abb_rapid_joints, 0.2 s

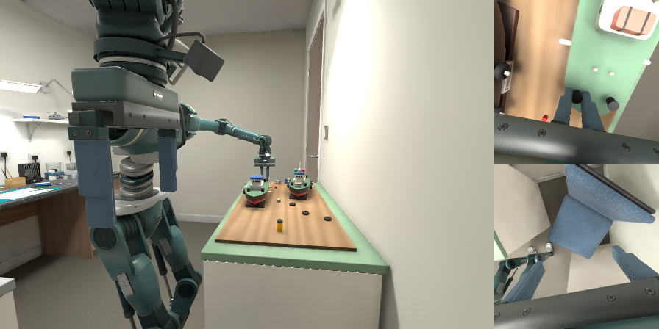R joints 138 15 123 86 32 61 109, 356 -579 264, 0 0 -100, 0 -100 0, 110. L joints 86 70 -101 96 -94 74 -64, 445 400 90, 1 0 -100, -100 2 -1, 16. Torso joints 464. Base. Camera 502 -806 330, -13 98 -13, 99 13 0
T_ROB_R: MoveAbsJ [138.0,15.2,122.5,86.4,31.7,61.4,109.2], vmax, fine, tool0;
T_ROB_R: g_MoveTo 110.0;
T_ROB_L: MoveAbsJ [85.5,70.0,-101.0,96.2,-93.6,74.3,-64.0], vmax, fine, tool0;
T_ROB_L: g_MoveTo 15.8;
Set_torso [464.3];
Set_base [0.0,0.0,0.0];

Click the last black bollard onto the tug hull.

T_ROB_R: MoveAbsJ [137.9,15.2,122.6,86.5,31.7,61.3,109.2], vmax, fine, tool0;
T_ROB_L: MoveAbsJ [85.7,70.0,-100.9,96.1,-93.4,74.6,-64.3], vmax, fine, tool0;
T_ROB_L: g_MoveTo 30.8;
Set_base [0.1,0.0,0.0];
